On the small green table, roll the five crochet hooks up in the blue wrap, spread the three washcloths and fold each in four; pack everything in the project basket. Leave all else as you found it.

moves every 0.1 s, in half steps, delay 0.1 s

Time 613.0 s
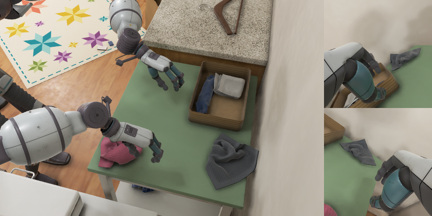C550 R484737395516599496596483478045t521526653i530591654m506591654e353669344 L509735478543587475425550543042t522473653i530411655m506411654e441693616

Re496540500
Re493538499
R501500502e496540502
R501500502e494540501
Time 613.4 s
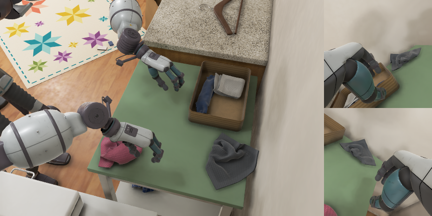C550 R485737395516599496596483478045t521526653i530591654m506591654e352678344 L509734478543586475425550543042t522473653i530411655m506411654e441693616

Re497540504
Re495538503
Re496540505
Re497542506
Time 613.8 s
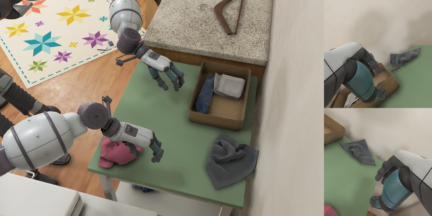C550 R485737395516599496596483478045t521526653i530591654m506591654e351686345 L509734478544586475425550543042t522473653i530411655m506411654e441693616

Re498544508
Re498544508
Re498544510
Re498544510
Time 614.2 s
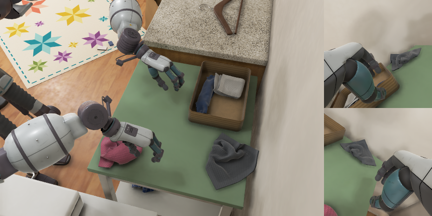C550 R485737395516599496596483478045t521526653i530591654m506591654e350695346 L509734478544586475425550543042t522473653i530411655m506411654e441693616

Re499544512
Re500546513
Re499546514
R501502502500500500500e500548518
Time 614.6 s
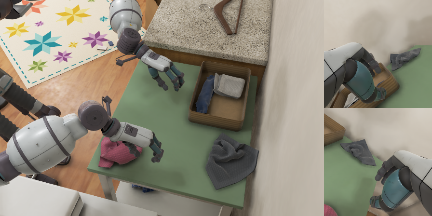C550 R485736395516599496596483478045t521526653i530591654m506591654e350704349 L509734478544586475425550543042t522473653i530411655m506411654e441693616

R500500500e501550520
Re503552523
Re504552525
Re505552527
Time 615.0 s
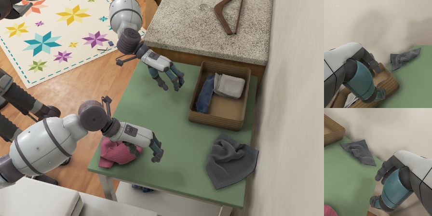C550 R485737395516599496596483478045t521526653i530591654m506591654e350715353 L509734478543586475425550543042t522473653i530411655m506411654e441693616

Re506554528
Rt500499500i500501500m500501500e507552530 L499500498
R487500498499502498500t500495500i500504500m500504500 L482502483499502498500
R468500492497504495500i500505500m500505500e463498486 L461506460499506498500
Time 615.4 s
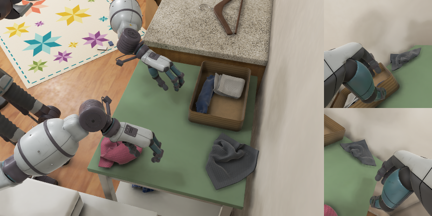C550 R485737395516599496596483478045t521525653i530591654m506591654e352726359 L509734478543586475425550543042t522473653i530411655m506411654e441693616

R457500491498504492500 L446508445499510498500
R454502490498506492500 L443504440499510498500e513514466
R456504494498506492500 L444508441500508500500e514514463
R458504497498504492500 L448510444500508500500e513514461
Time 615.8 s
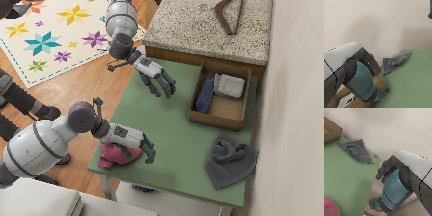C550 R477737393521598494594478475054t521521653i530596654m506596654e342726356 L499736467543586472428552547042t522473653i530411655m506411654e443696610

R458504497498504492500 L448510444499510498500e512516462
R457506496498506492500 L445508443499510498500e512518462
R457506496498506492500 L445508443499510498500e511518458
R457504496496504493500 L447510442499510498500e511518456
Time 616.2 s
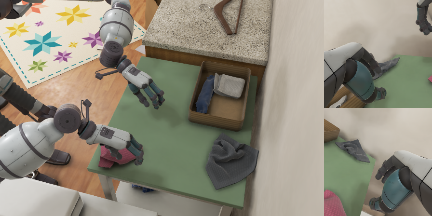C550 R468737393527596492592472472055t521521653i530596654m506596654e331725353 L488737455542585468432552551042t522473653i530411655m506411654e446699602

R457504496496504493500 L449516443500508500500e510520454
R457504496498506492500 L452522444500506500500e508526451
R457506496499506494500e450496495 L451528442500506500500e506528447
R457506496499504494500e449498498 L454528443500506500500e504528448
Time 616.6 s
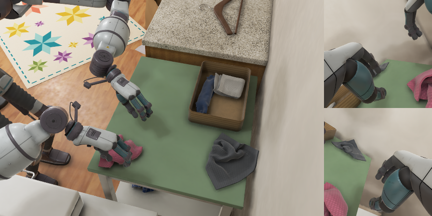C550 R459738392533594488589465470055t521521653i530596654m506596654e320722350 L477741443540585466435553555042t522473653i530411655m506411654e448704592

R460504497498504492500 L457526448500506500500e502528453
R465504498496504493500 L462524454500506500500e501524459
R479500502498502496500e475540520 L473516467e499516469
R487500500499502498500e483600557 L484510479498502501500e500508479
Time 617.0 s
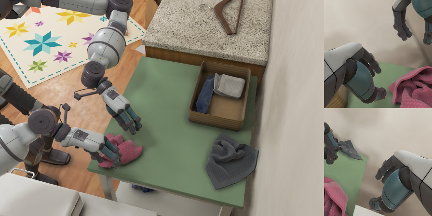C550 R451739391537592486586460468055t521521653i530596654m506596654e310721349 L467746431539585464438553558042t522473653i530411655m506411654e448710581

R491506496e488594554 L493508490e501506493
R495504496e494544528 L496502497500502500500
hold
hold
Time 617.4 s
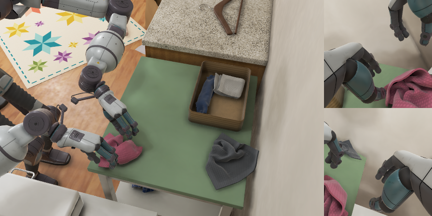C550 R449739391538591485585459467055t521521653i530596654m506596654e307736358 L465748429538585463438553558042t522473653i530411655m506411654e449711578

L500502500
hold
R500500500 L500502500499500498500
L499506498494500494500
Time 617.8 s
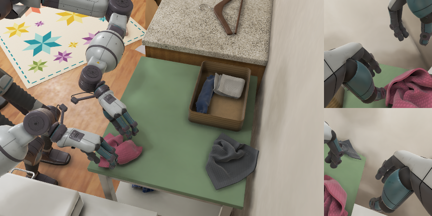C550 R449739391538591485585459467055t521521653i530596654m506596654e307736358 L465748429538585463438553558042t522473653i530411655m506411654e449711578

L499514498494498492500
L501522497
L502526495
L501532493
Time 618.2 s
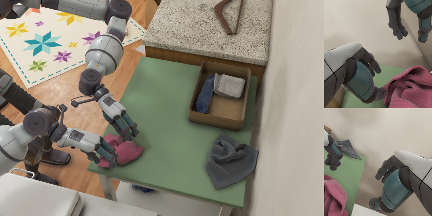C550 R449739391538591485585459467055t521521653i530596654m506596654e307736358 L465751428542582461440557556042t522473653i530411655m506411654e447715579

L502532492e494518494
L502530495e495514496
L503526496e495512498
L504522495e496510497
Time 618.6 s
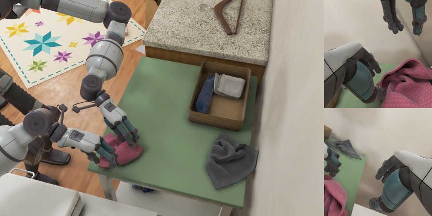C550 R449739391538591485585459467055t521521653i530596654m506596654e307736358 L466757427542582461440557556042t522473653i530411655m506411654e445719577

L509514495e498506496
L511508494e499502498
L512502493e501498497
L512500493e503498496
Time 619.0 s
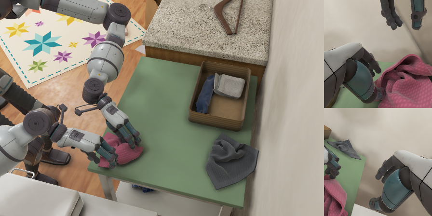C550 R449739391538591485585459467055t521521653i530596654m506596654e307736358 L468760425542582461440557556042t522473653i530411655m506411654e445720576

L512498493e503498496
L511496494e502496499
L507498496e502496499
Le501498502
